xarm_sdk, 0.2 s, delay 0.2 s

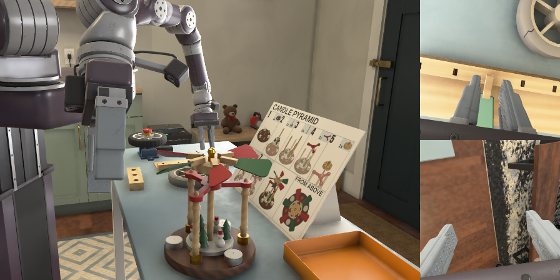R 322 -437 305, 15 -47 -87, 49 -73 48, 94. L 265 526 73, 19 -34 -92, -87 -50 0, 27. Base. Camera 512 -825 459, -17 95 -26, 98 18 2
right.set_servo_cartesian([322.2, -437.2, 304.6, 151.0, 6.8, 29.8])
right.set_gripper_position(849)
left.set_servo_cartesian([265.3, 526.5, 73.2, 179.7, -23.0, -59.9])
left.set_gripper_position(241)
base.move(0.0, 0.0, 0.0)

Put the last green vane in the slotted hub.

right.set_servo_cartesian([322.2, -437.1, 304.7, 151.1, 6.8, 29.8])
right.set_gripper_position(850)
left.set_servo_cartesian([265.7, 524.7, 73.1, 179.8, -22.9, -60.0])
base.move(0.1, 0.1, 0.0)
